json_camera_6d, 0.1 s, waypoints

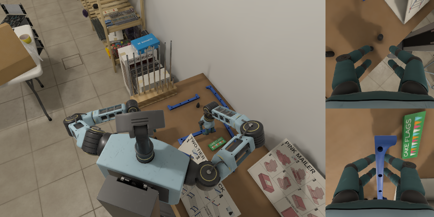R 262 133 1392, 0 59 81, 39 74 -54, 12, tips 19 -13 130, 19 14 131, -19 14 131, -19 -14 131. L -73 150 1330, 40 71 59, -32 71 -63, 39, tips 19 28 131, 19 -28 131, -19 -28 131, -19 28 131. Base. Camera 1273, -1 -59 -81
{"right": {"position": [0.262, 0.133, 1.392], "rotation": [0.920, -0.317, 0.229, 0.391, 0.742, -0.544], "gripper": 0.012, "thumb": [0.019, -0.013, 0.130], "index": [0.019, 0.014, 0.131], "middle": [-0.019, 0.014, 0.131], "ring": [-0.019, -0.014, 0.131]}, "left": {"position": [-0.073, 0.150, 1.330], "rotation": [0.859, -0.064, -0.508, -0.321, 0.706, -0.631], "gripper": 0.039, "thumb": [0.019, 0.028, 0.131], "index": [0.019, -0.028, 0.131], "middle": [-0.019, -0.028, 0.131], "ring": [-0.019, 0.028, 0.131]}, "base": [0.000, 0.000, 0.000]}

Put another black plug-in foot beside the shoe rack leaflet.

{"right": {"position": [0.262, 0.133, 1.393], "rotation": [0.922, -0.315, 0.226, 0.387, 0.741, -0.549], "gripper": 0.001, "thumb": [0.019, 0.006, 0.121], "index": [0.019, -0.016, 0.113], "middle": [-0.019, -0.016, 0.113], "ring": [-0.019, 0.016, 0.114]}, "left": {"position": [-0.021, 0.175, 1.318], "rotation": [0.756, 0.080, -0.650, -0.515, 0.685, -0.515], "gripper": 0.039, "thumb": [0.019, 0.027, 0.131], "index": [0.019, -0.027, 0.131], "middle": [-0.019, -0.027, 0.131], "ring": [-0.019, 0.027, 0.131]}, "base": [0.000, 0.000, 0.001]}
